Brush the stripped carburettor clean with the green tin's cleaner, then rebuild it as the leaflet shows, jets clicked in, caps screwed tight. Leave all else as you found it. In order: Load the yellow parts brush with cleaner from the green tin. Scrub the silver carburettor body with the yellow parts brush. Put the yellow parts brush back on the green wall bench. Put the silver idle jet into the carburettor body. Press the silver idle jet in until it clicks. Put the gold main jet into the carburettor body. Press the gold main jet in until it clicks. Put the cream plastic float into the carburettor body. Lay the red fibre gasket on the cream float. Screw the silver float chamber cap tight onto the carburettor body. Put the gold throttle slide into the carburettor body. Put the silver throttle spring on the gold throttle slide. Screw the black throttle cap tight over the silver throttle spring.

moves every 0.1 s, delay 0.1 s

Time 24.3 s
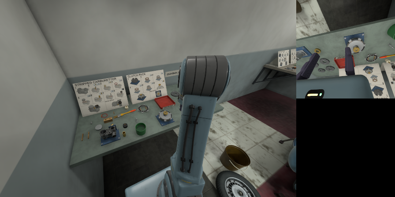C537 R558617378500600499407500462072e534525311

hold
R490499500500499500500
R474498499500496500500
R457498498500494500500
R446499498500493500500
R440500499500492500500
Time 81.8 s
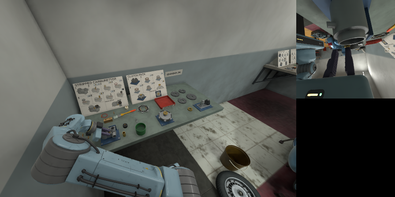C537 R437645355568570521470499596019e445571285

hold
hold
R500501500
hold
hold
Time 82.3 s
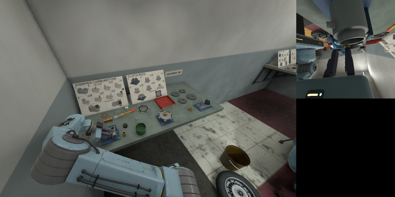C537 R437645355568570522470499596019e445571285

R501491507498496502500
R502482518497490505506
R505484537495479509500
R505495551493470512500
R505501558491467513500
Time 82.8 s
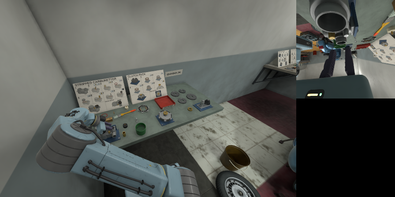C537 R439640366554578531449501586025e450563289

R504504556490467512500
R504506554489467510500
R504506548489470508500
R504506545489472507500
R504507544488472505500
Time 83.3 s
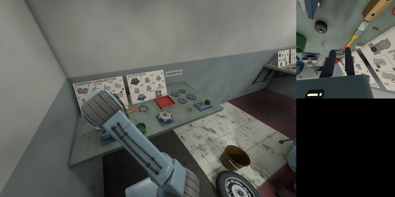C537 R441643395518592534410501543025e466554313

R505508544488472503500
R506509544487472503500
R506509541488474502500
R506509537489476500500
R505510533490478499500
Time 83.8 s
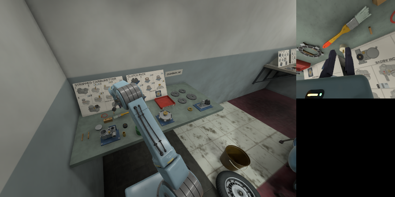C537 R444647419500599514401501490025e483565347

R506511533490480499500
R506511528492483498500
R504511523494485498500
R502508514496491499500
hold
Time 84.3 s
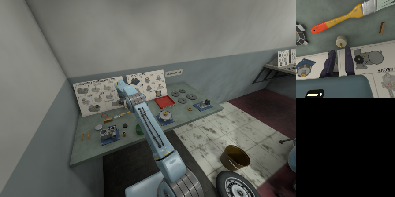C537 R446653432500600500408500462025e485586361

R500500500
hold
hold
hold
R502506502500500500492
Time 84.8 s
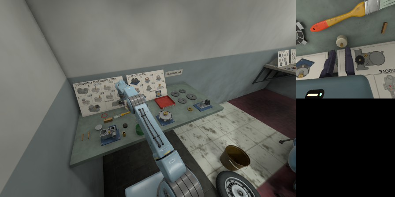C537 R447653433500600500408500461025e485589362

R504513504
R504515503
R502511501
R501507501
hold
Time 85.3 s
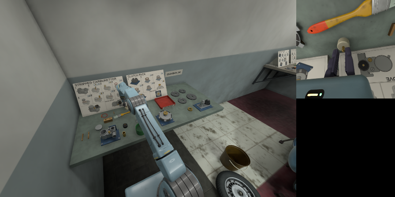C537 R448659434500600500408500461017e486591363

R501501501
R501500500500499500483
hold
hold
hold
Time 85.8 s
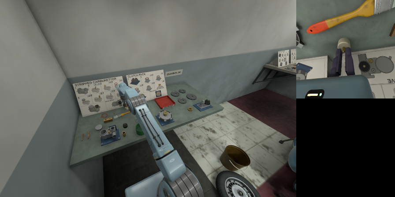C537 R448659434500600500408500460006e486592364

hold
hold
hold
hold
R498491492
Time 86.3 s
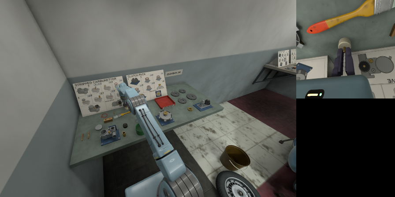C537 R448659434500600500408500460006e486592364

R495483483
R491477468
R487478457
R485478450
R484479447500500500500
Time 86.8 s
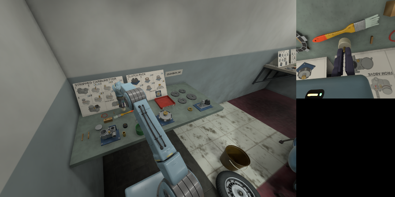C537 R444649419500600500408500460006e485575355

R484480445
R484481445
R484483446
R484484446
R483485444
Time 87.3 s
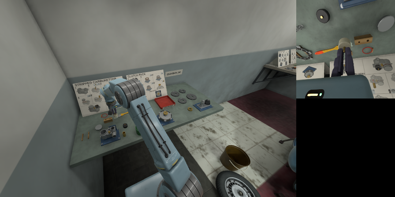C537 R434638386500600500408500460006e484550331

R483487445
R483491444
R484496447500501500500
R488504461
R492510475499500500500
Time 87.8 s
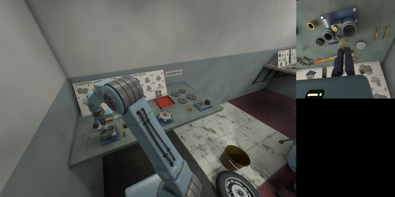C537 R426634360500600501408500461006e483542317

R496509488
hold
hold
hold
hold
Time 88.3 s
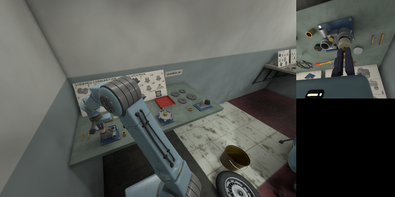C537 R425637355500600500408500461006e482542315

R500501500
R500503500500499500500
R501505500
R501505500
R500504500
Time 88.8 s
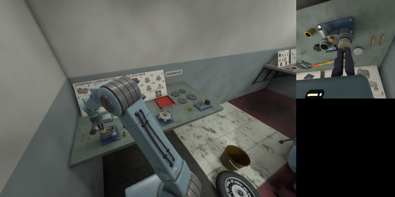C537 R425639355500600500408500460006e481542315

R499503500
R500504500
R500505500
R500506500
R500505500
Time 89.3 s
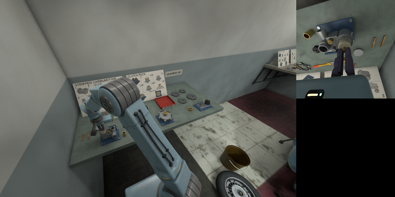C537 R425641355500600500408500460006e481543316

R500505500
R500505500
R500506500
R500506500
R500505500
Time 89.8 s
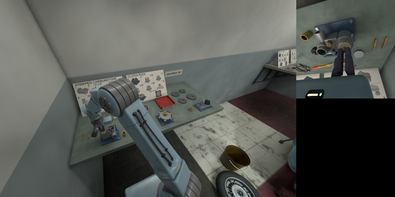C537 R425644355500600500408500460006e479544317

R500505500
R500506500
R500506500
R500505500
R500505500
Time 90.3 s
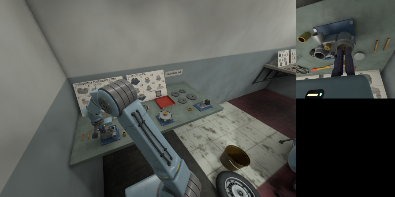C537 R425647355500600500408500460006e478546318

R500506500
R500505500
R500503500
R500500500
hold
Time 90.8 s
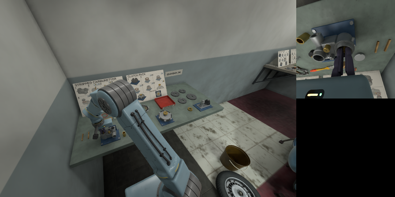C537 R425649355500600500408500460006e477546318

hold
hold
hold
hold
R500500500500500500510
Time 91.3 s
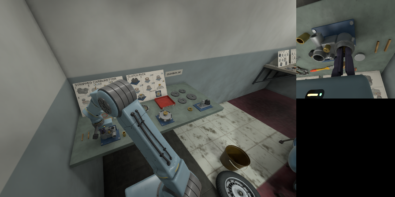C537 R425649355500600500408500460006e478546318

R500500500500500500505
hold
hold
hold
hold
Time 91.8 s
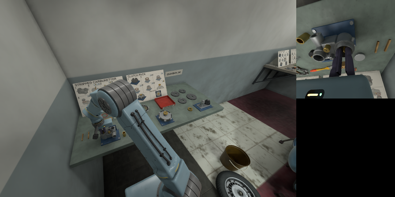C537 R425649355500600500408500460010e478546318

hold
hold
R499491506501495500500
R495484514501488500540
R490488530502474501540
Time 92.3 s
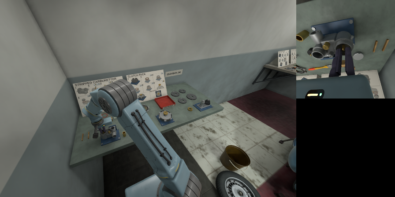C537 R424647356500600500411500455010e478546318

R484498543503462502540
R482505548503457503540
R482507548503456503535
R483509545502459503500
R483511542501461503500
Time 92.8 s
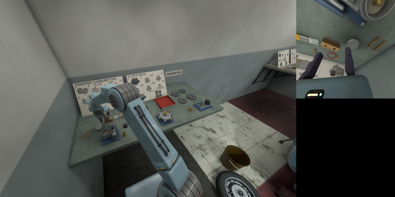C537 R415647379494600502463500407067e478557334

R484514541500462504500e500543538
R486518537500466504500e498546533
R487520535500468503500
R489523527500474502500
R493524517500483502500
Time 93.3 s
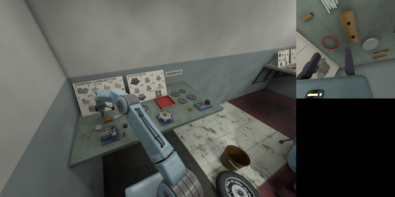C537 R407656400488599496528499404068e476581352

R496518509500491502500
hold
R500500500500500500500
hold
hold
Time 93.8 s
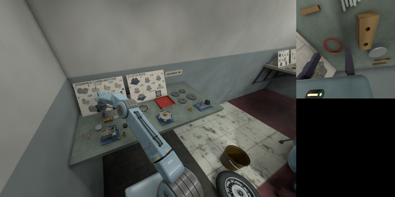C537 R406662403487599494539499408068e474592355

R500500500500500500492
R499502501
R499504502
R499505502
R499504503499500501500
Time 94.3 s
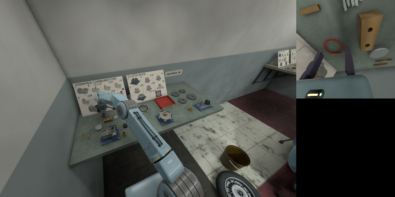C537 R406663404487599494539499408060e473593355

R499505503
R499506502
R499505501
R499504501
R500504500
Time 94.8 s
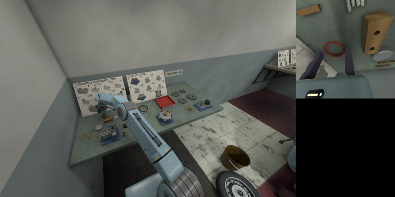C537 R405665405487599493539499408060e472596356

R500504500
R500503500
R500503500
R500503500
R500503500
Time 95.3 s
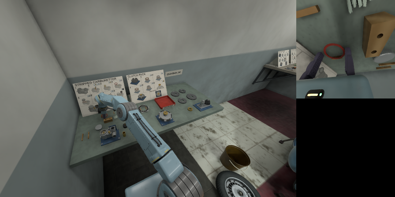C537 R405667405487599493539499408060e472598356

R500503500
R500500500
R500502500
hold
hold
